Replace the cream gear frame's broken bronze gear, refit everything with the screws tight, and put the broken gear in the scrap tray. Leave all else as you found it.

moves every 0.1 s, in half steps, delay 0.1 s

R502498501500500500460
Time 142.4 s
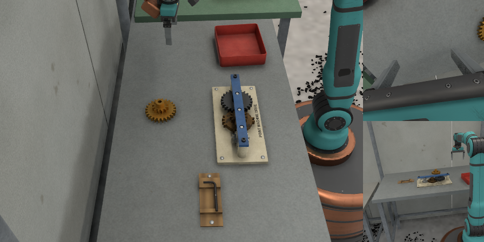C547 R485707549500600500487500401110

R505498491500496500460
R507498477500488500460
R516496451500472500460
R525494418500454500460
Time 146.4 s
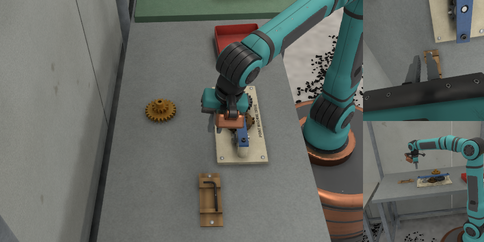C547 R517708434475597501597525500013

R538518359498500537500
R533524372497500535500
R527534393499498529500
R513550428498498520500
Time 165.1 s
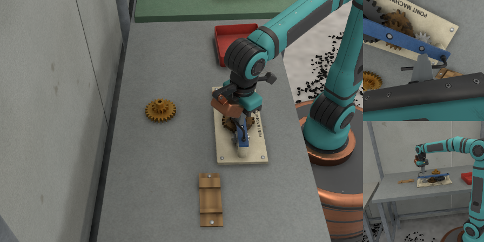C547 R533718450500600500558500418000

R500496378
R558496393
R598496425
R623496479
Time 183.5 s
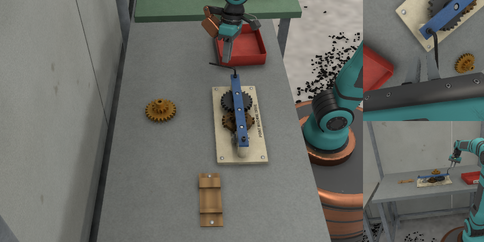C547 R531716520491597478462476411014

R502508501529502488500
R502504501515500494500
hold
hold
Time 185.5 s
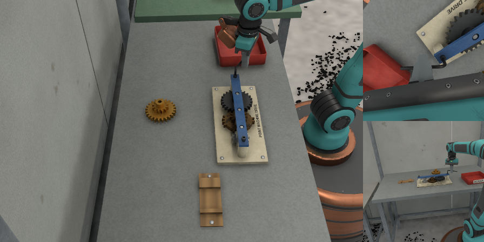C547 R544718518500600499460499408000

R381498465
R414498415
R458498383
R519498378
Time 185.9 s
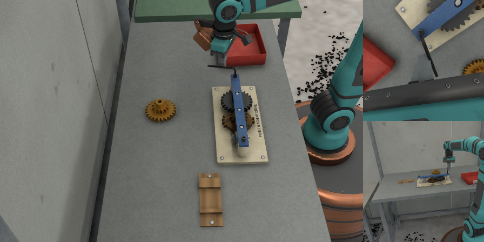C547 R526718513500600500460500408000

R568498394
R608496439
R628496489
R617496549
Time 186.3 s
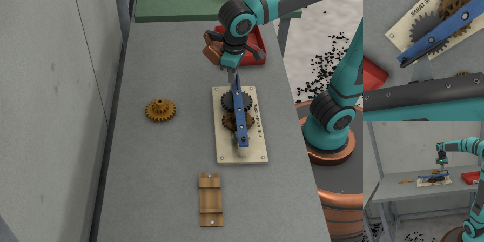C547 R539718497499600501460500408000

R590498592
R535498619
R484498621
R429498597
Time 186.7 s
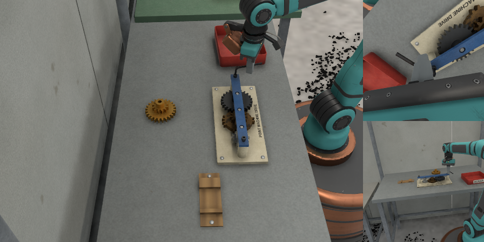C547 R548718513499600499460499408000

R392498561
R379500505
R385500454
R425498406
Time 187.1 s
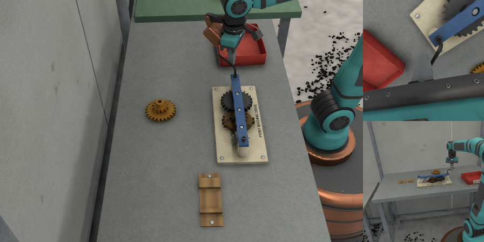C547 R533718519500600499460499408000

R471498381
R532496382
R578496401
R614496449
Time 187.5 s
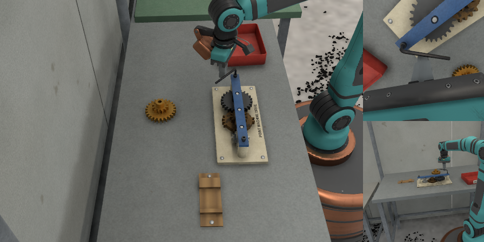C547 R528718501500600501460500408000

R628498500
R611498559
R579498599
R522498621
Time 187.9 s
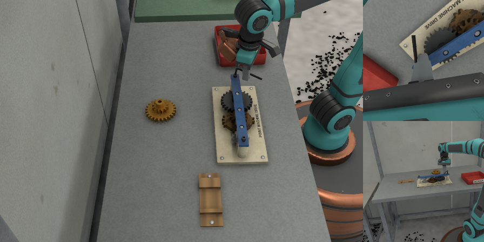C547 R547718502499600500460500408000

R472498619
R420498590
R387498549
R379498492
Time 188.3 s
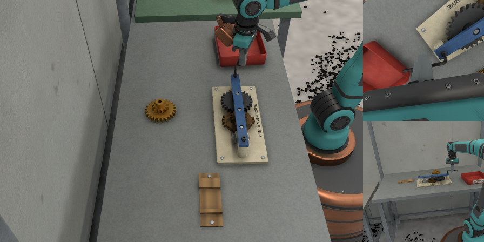C547 R542717519500600499460499408000

R390498443
R434498399
R483498377
R544498384
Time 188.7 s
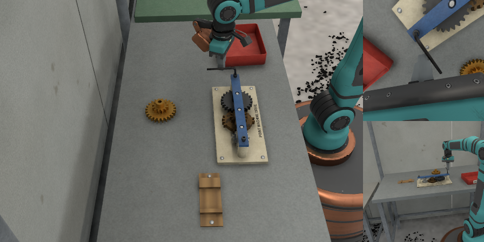C547 R526718510500600500460500408000

R589496409
R619496463
R628496514
R605498570
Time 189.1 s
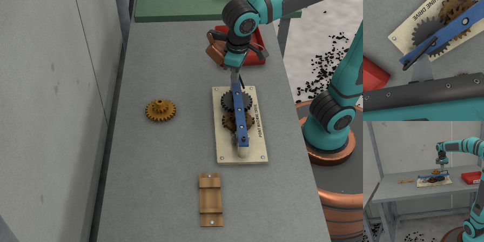C547 R539717497499600501460500408000

R568498606
R511498621
R458498615
R411498580
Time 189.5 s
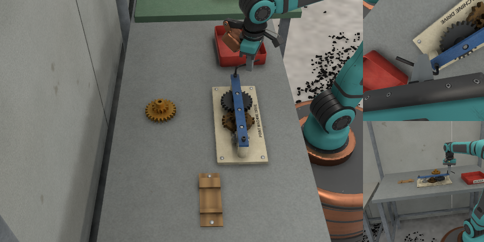C547 R547717515499600499460499408000

R382500539
R380500480
R398498431
R445498392
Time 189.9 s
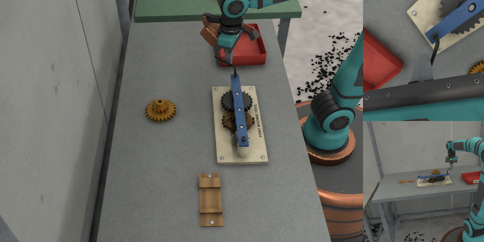C547 R531717518500600500460500408000

R496496377
R555496390
R598496418
R624498473
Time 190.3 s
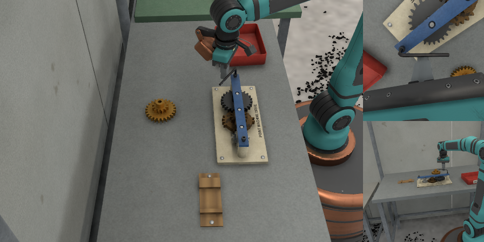C547 R530717500500600501460500408000

R626498526
R598498580
R556498613
R498498621
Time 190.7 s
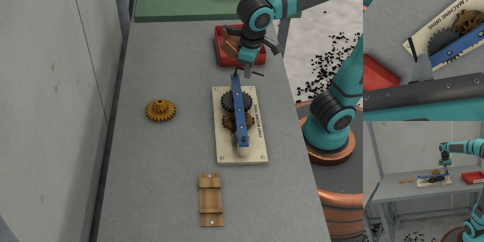C547 R548717504499600500460500408000

R447498611
R403498571
R381498530
R390498489
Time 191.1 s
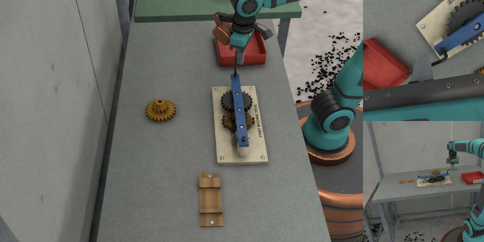C547 R537717520500600499460499408000

R416500468
R454498468
hold
hold
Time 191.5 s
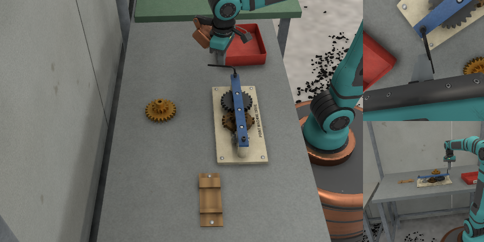C547 R526717516500600500460500408000

hold
hold
R503498503497500501500
R504496506493500502500
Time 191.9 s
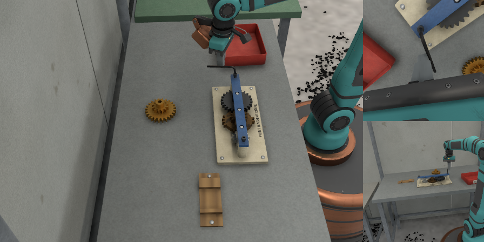C547 R526717516500600500460500408000

R508494509480500504500
R509490511467500506500
R508490509449502509500
R504490506437502511500
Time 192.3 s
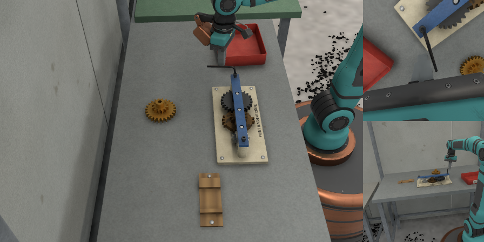C547 R527716517497599484460484410000

R499490502431502513500
R496488499428500514500
R494488498427500516500
R494488498426500514500
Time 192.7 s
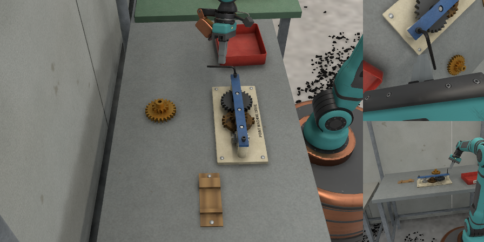C547 R527715517491587451462452421000

R494488498430502515500
R496488499435502512500
R496490499448502510500
R498492499464500507500
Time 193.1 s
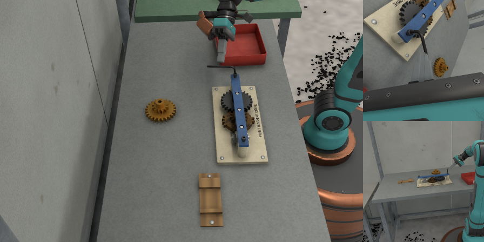C547 R526714517485561422466423446000

R501494498480500504500
R501496498
hold
hold
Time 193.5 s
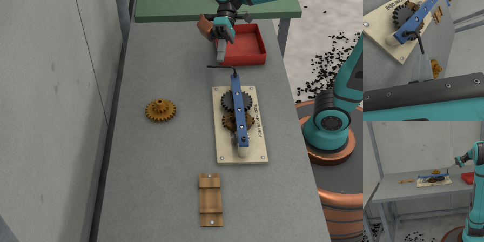C547 R526713517484551415468416456000

hold
hold
hold
R504498499
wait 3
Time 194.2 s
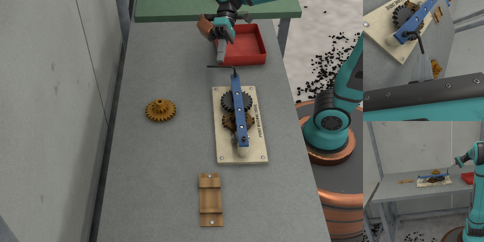C547 R526713517484551415468416456000

hold
R501500496500500500516
R502502494499502502500
R502504488
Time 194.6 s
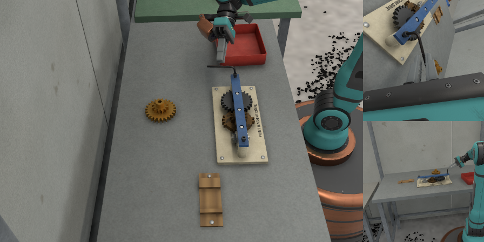C547 R526713516484551415468416456016

R501506484499504502500
R500508481
R498510480
R499508485
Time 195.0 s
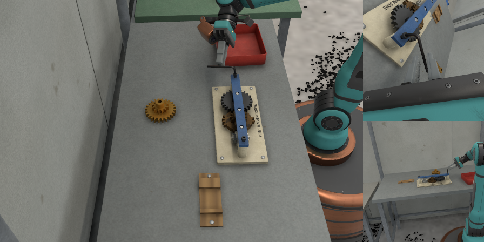C547 R526715514482550416468416457016

R499506489
hold
hold
hold
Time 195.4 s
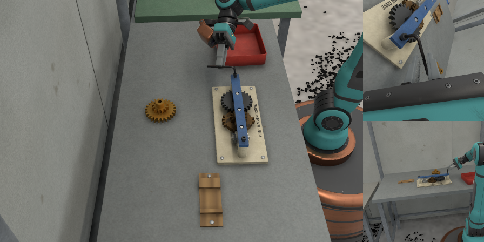C547 R525716512482550416468416457016

R503498499497500501484
hold
hold
R502498501500500500500
hold
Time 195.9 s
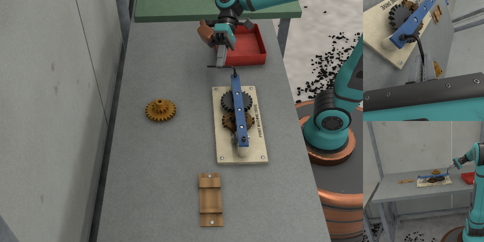C547 R525716512482549415468415457005

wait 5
R502496501501498503500
R503494499502498507500
R503490497504494514500
R504488495506492521500
R506486496507490523500
